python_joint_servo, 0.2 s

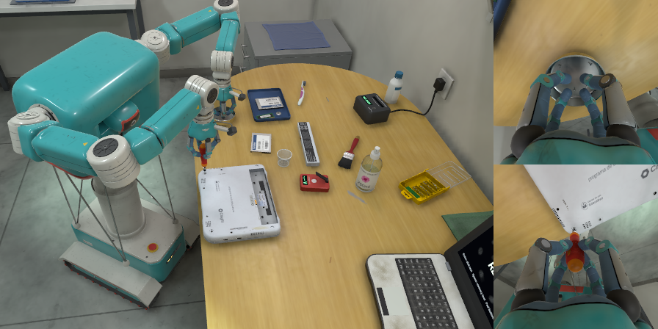R joints 104 32 -66 91 101 -99 -150, 442 -24 877, -2 -1 -100, -60 -80 2, 17, tips 0 -15 121, 14 0 122, 0 14 122, -16 0 122. L joints 81 87 -70 140 -85 81 16, 332 292 775, 0 0 -100, 58 -82 0, 22, tips 0 18 123, 18 0 123, 0 -18 123, -18 0 123. Torso joints 250. Base. Camera 921 -764 1674, -30 65 -69, 90 44 3
right.servo_j([1.822, 0.556, -1.153, 1.587, 1.761, -1.731, -2.626])
right.gripper.move(0.017)
right.move_thumb(0.000, -0.015, 0.121)
right.move_index(0.014, 0.000, 0.122)
right.move_middle(0.000, 0.014, 0.122)
right.move_ring(-0.016, 0.000, 0.122)
left.servo_j([1.414, 1.524, -1.221, 2.442, -1.481, 1.413, 0.283])
left.gripper.move(0.022)
left.move_thumb(0.000, 0.018, 0.123)
left.move_index(0.018, 0.000, 0.123)
left.move_middle(0.000, -0.018, 0.123)
left.move_ring(-0.018, 0.000, 0.123)
torso.move(0.250)
base.move(0.000, 0.000, 0.000)

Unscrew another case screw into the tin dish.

right.servo_j([1.814, 0.556, -1.153, 1.588, 1.759, -1.728, -2.648])
right.gripper.move(0.002)
right.move_thumb(0.000, 0.013, 0.099)
right.move_index(-0.025, 0.008, 0.086)
right.move_middle(0.005, -0.025, 0.085)
right.move_ring(0.023, 0.008, 0.088)
left.servo_j([1.414, 1.523, -1.222, 2.441, -1.481, 1.413, 0.282])
